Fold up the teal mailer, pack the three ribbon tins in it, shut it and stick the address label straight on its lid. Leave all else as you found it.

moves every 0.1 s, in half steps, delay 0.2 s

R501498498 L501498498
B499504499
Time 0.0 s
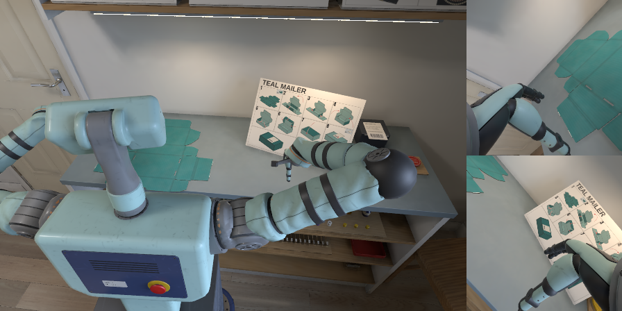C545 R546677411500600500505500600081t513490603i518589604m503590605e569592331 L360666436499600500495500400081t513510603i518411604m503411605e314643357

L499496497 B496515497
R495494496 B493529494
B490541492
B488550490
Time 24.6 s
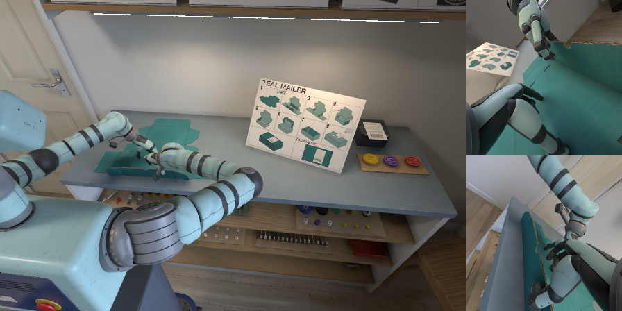C545 R419692428483598513422479558031t513510591i513568591m505537562e506642373 L407702451501600500401501510061t513511602i514413604m505463563e342654399

R523512536500478500500
R523518530500476500500 L496520500500496500500
R520520522500474500500
R517522517500476500500t497500499 Lt501494501
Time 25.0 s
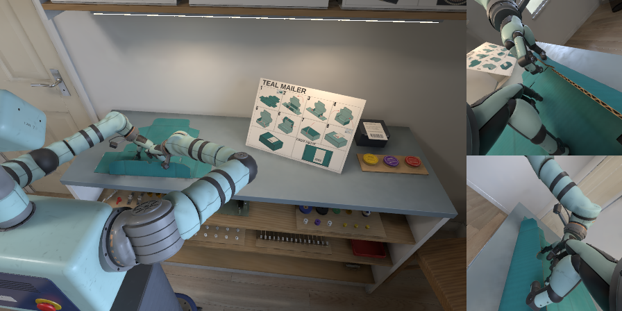C545 R421693436480598510413478544030t515510591i513568591m505537562e503640377 L407702452501600500400501510060t513511602i512414604m505463563e342654398

R512524513501480498500
R511528510501486498500t495498499
R508530512500492500500t493496500 L497520501i501512503
R506536513t492494500 Li502512503
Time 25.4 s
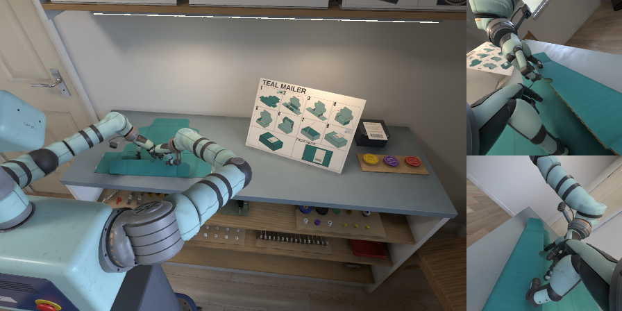C545 R424696439479598507407478529026t517514590i513568591m505537562e499645377 L407702451500600501400500509060t512511602i510414604m505463563e342654398

Rt490493500e491516501 Lt504495501
Rt489492500
Rt488491500 L498520506497500501500t506496501i504511503
R507536511t487490500
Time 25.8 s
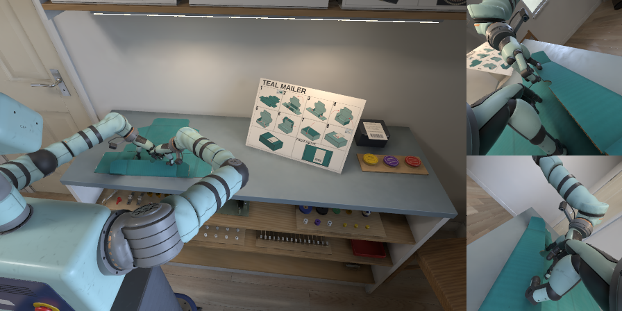C545 R424697439480598506406479528025t518515590i513568591m505537562e499644378 L407702451501600501400500509059t510510602i509415604m505463563e342654398

Rt486489499 Lt507496501i505511503
Rt484488499
Rt483488498 Lt508496501i506511503
Rt483487497
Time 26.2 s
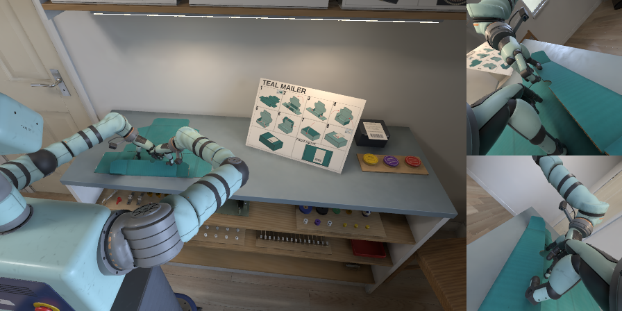C545 R424697439480598506406479528026t518515591i513568591m505537562e499644378 L407702451500600501400500509058t510510602i510415605m505463563e342654399

Rt483486497
Li505511502
R503506510498500499500t483485496i500501500 L503506510
Rt483484496
R503508510500498504500t489488495 L500508506500500500500t502499500
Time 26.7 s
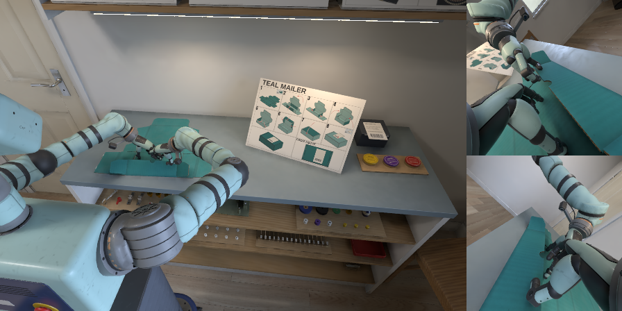C545 R424696439480598506406479528027t516513592i513568591m505537562e499644378 L407702451501600501400501509057t511509602i512415605m505463563e342654399

R504508500t494493496 L496508499t498500500
Rt496496496 Lt496500500
Rt497498497
Rt499499497 Lt497499500i501507501
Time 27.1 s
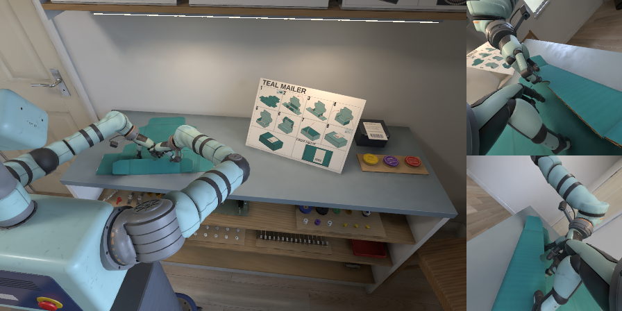C545 R423696441480598506407480530038t504503590i513569591m505537562e499642379 L407702453501600501400501508053t518506603i515419606m505463563e342654399

Rt500501497
Rt502502497 Lt497499500i500506501
Rt503502497 Lt497499500
Rt504501497 Lt497499500i500506501
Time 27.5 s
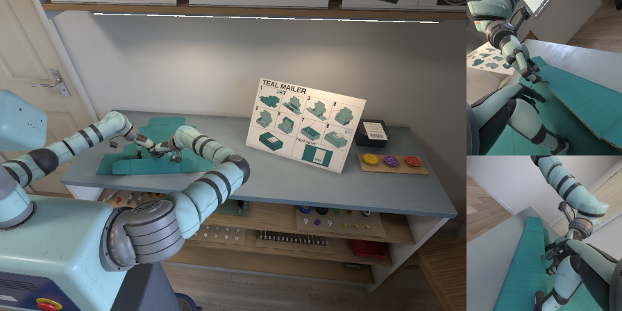C545 R424696440480598506407479529037t504504590i513569591m505537562e499643378 L407702452502600501400501508053t517507603i515420606m505463563e341654399

Rt505500497 Lt497499500
Rt506499497 Li499506501
Rt506498497 Lt498499500
Rt505497497
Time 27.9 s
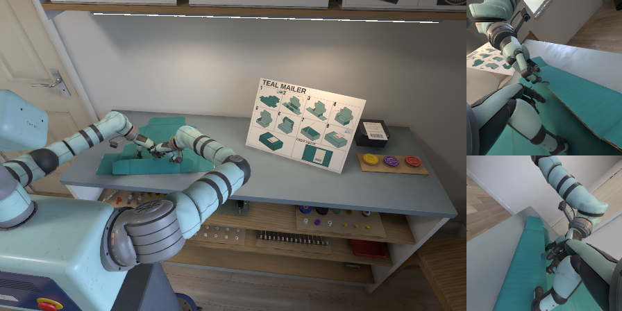C545 R424696441480598506407479529033t508508591i513569591m505537562e499643378 L408702452502600501400502508052t515506603i515420606m505463563e341654399

Rt504497497 Lt499499500
R501494492498508499500 Li499505500
R502476484499522497500 Lt500499500
R502466477501530498500t500498497
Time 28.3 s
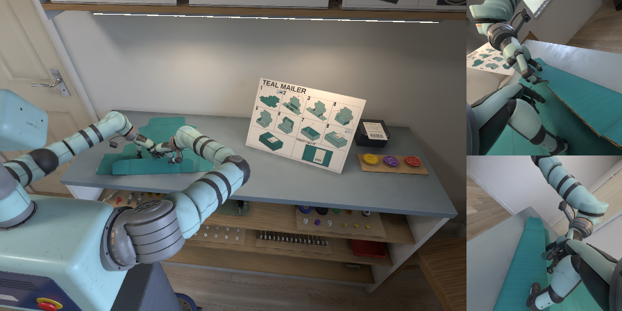C545 R424696440480598506407479530033t514508591i513569591m505537562e500642378 L407702452502600501400502509052t515506603i514420606m505463563e341654399

R503468474500530500500t499498497 Lt501499500i498505501
R504474472498530499500t498498497
R504478472498530499500e520458492 Lt502500500i498507501
R505486470496530499500t499500498 Li498506501
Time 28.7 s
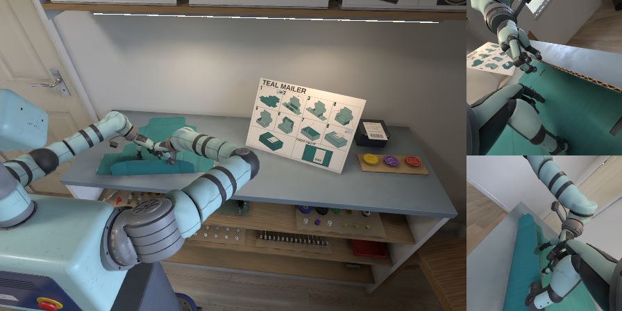C545 R425690436483598510415480549033t515508591i513569591m505537562e507630376 L407702452502600501400502509052t515506603i514420606m505463563e341654399

R507494469497528497500t499501499
R508498471499528497500t500502500 Lt503500500
R509502476498526499500 Li498505500
R513506477498524499500 Li498504500
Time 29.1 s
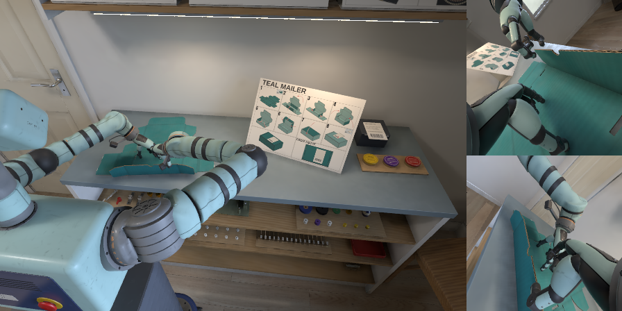C545 R427687429487598512428482567032t513509591i513569591m505537562e512631372 L407702452502600501400502509052t515506603i514420606m505463563e341654399

R520510475498526499500
R530510477498528499500 Lt502499500i498503500
R540510485499530497500 Lt503499500
R545508489499530497500 Lt502499500
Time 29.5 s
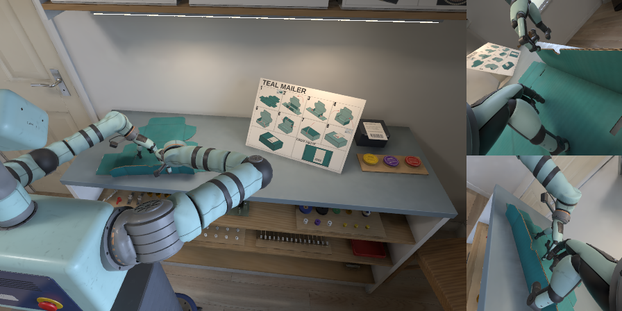C545 R431689424490599513443483580031t513510591i513569591m505537562e515636367 L407702452502600501400502509052t515506602i513420606m505463563e341654399

R550506493498528499500 Lt503500501
R537504497500520500500 Lt502500501
Ri500500501 Li498504501
R502502501 Li499504501
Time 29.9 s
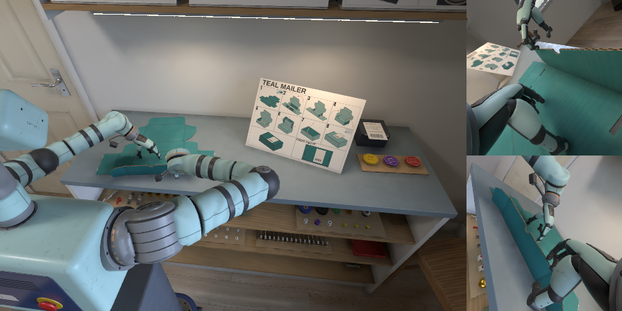C545 R440691422493599514459484590031t513510591i513569591m505537562e518638362 L407702452502600501400502509052t515506603i513420606m505463563e341654399

hold
R497502501498500499500i499500501
Li499503500
hold
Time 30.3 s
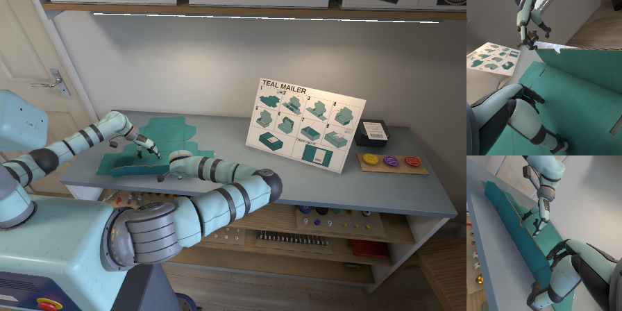C545 R442691422493599515463484591031t513510591i513568591m505537562e519638361 L407702452501600501400501509052t515506603i513420606m505463563e342654399

hold
Ri499501502 Li500502500
hold
hold
Li500503501
Ri499502501 Li500504501
hold
Li500503500
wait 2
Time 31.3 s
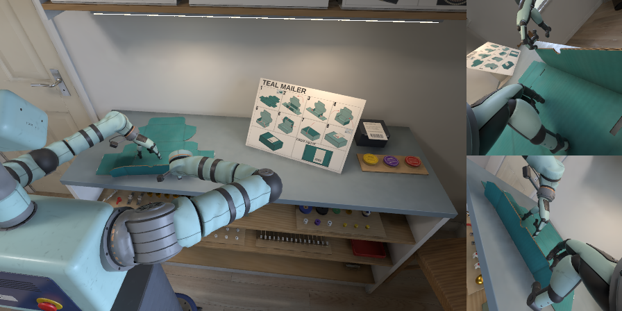C545 R442690422493599515463483591031t513510591i513569591m505537562e519638361 L407702452501600501400501509052t516506603i513420606m505463563e342654399

Ri499502501
hold
Li500504501
hold
Li500505501
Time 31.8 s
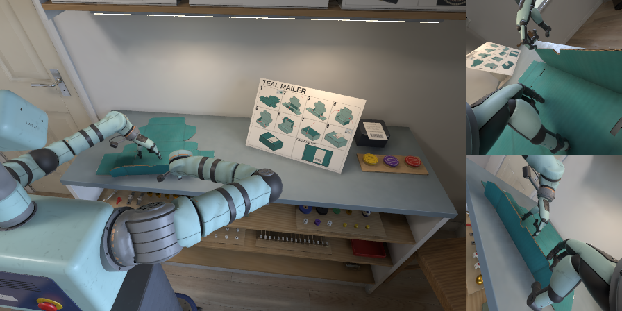C545 R442691422493599515463483591031t513510591i513570591m505537562e519638361 L407702452501600501400501509052t516506603i513420606m505463563e342654399

hold
hold
Ri500501501
hold
Ri500500501
hold
hold
hold
Ri499500501
Li500506501
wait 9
Li500505501
hold
hold
Li499505501
Li499504500
hold
Li500503500
hold
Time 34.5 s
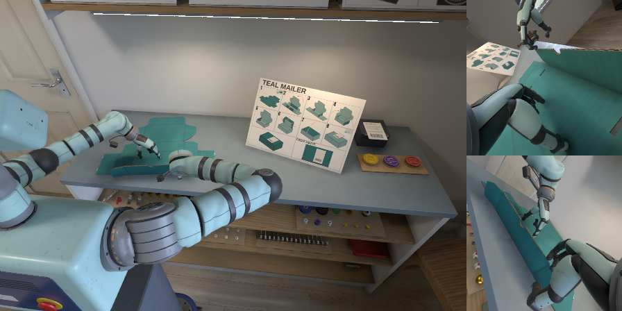C545 R442691422493599515463483591031t513510591i513569591m505537562e519638361 L408702452501600501400501509052t516506603i513420606m505463563e342654399

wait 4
Li500504501
hold
hold
R501496498 L496510499
R504488495 L496512499
R503488497 L497512497499502502500
R501494498i500500499 L496512494499506502500i499503500
L497512490499508502500
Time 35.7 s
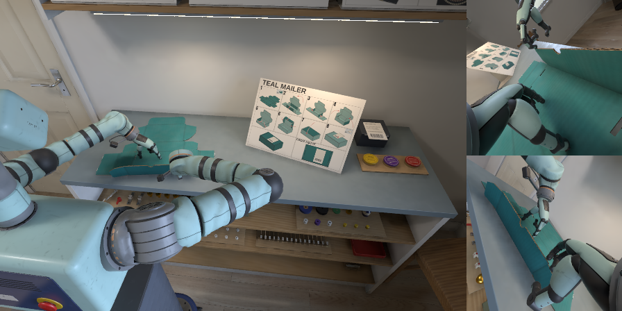C545 R443689421494599515463484591031t513510591i513570592m505537562e520637360 L408702452502600501400501509052t516506603i513421606m505463563e342654399

L498512489499508502500i501502500
L498512489499508502500
L499512487499510502500i503502501
L499512487499510502500i504503502
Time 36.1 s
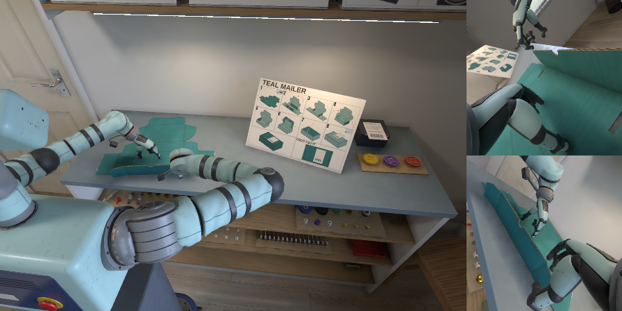C545 R443689421494599514463484592031t513510591i513570591m505537562e520637360 L408702452501600501401501514052t516507603i510421605m505463563e342654399

L500512487499510502500
L501512485499510502500i505504501
L501512485499508502500t503498500i505503501
L498512489499506502500t502498500i506502501
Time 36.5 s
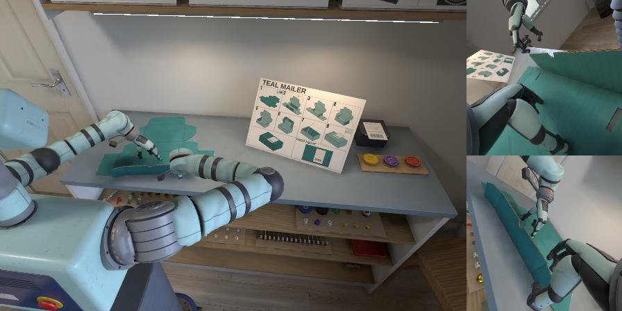C545 R443689421494599514463484591031t513510591i513570591m505537562e520637360 L408702450501600501402501521054t515508603i510420606m505463563e343654399

Li506501501
L498512495t502498500
Lt503498500
Li504501500
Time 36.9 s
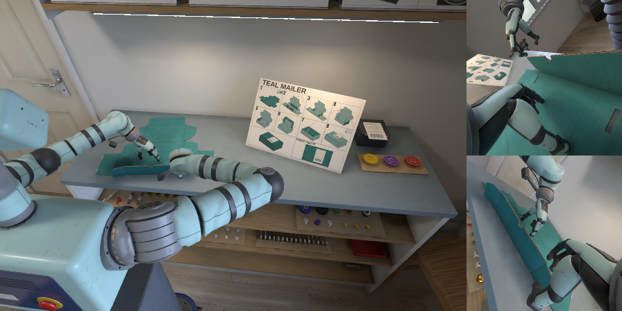C545 R443689421494599514463484591031t513510591i513570591m505537562e520637360 L408702449502600501403501524054t516508603i513419606m505463563e343654399

hold
Li504500500
R501496498
hold
R499496497 Li503502500
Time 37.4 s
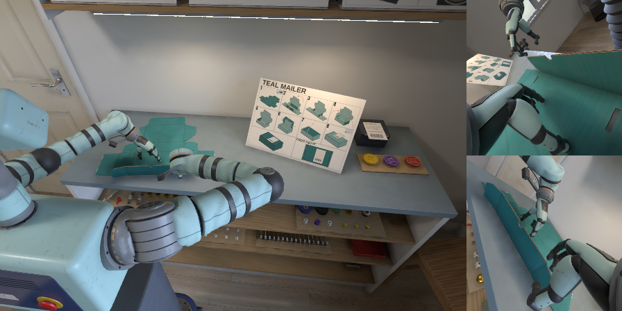C545 R443689421494599514463484591031t513510591i513570591m505537562e520637360 L408702449501600501403501524054t516508603i514418605m505463563e343654399

Li503502501
Li502503501
Lt502498500i502504501
hold
hold
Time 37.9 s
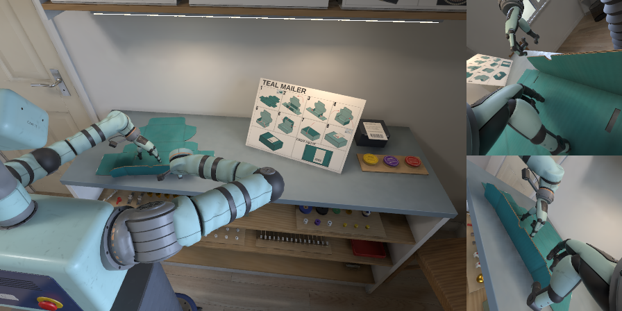C545 R443689421494599514463484591031t513510591i513570591m505537562e520636360 L408702449502600501403501524055t516508603i514418605m505463563e343654399

Li502504501
Li502505501
hold
hold
Li501506502
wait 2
Li501506501
Li501505501
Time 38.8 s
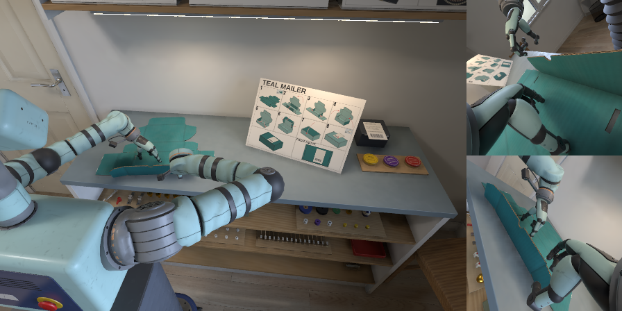C545 R443689421494599514463484591031t513510591i513570591m505537562e520636360 L408702449502600501403502524054t516508602i513419606m505463563e343654399

Li501504500
hold
Li502503500
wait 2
Li502504501
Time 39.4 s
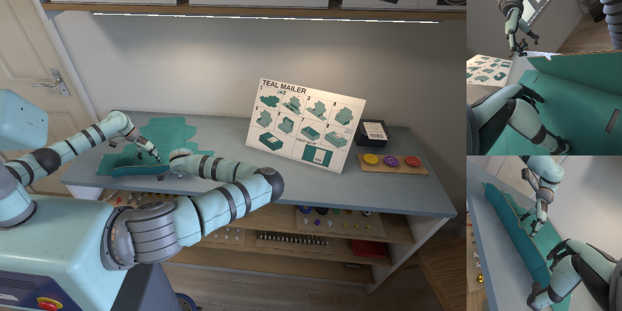C545 R443689421494599514463484591031t513510591i513570591m505537562e520636360 L408702449502600501403501524055t516508602i513419605m505463563e343654399

Li501505502
hold
Li501505501
hold
Li502504500
Li502503501
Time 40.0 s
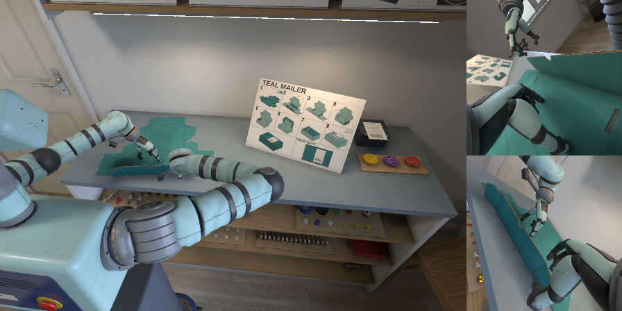C545 R443689421494599514463484591031t513510591i513570591m505537562e520636360 L408702449502600501403502524054t516508602i513419606m505463563e343654399

hold
hold
hold
Li501503500
Li501502500
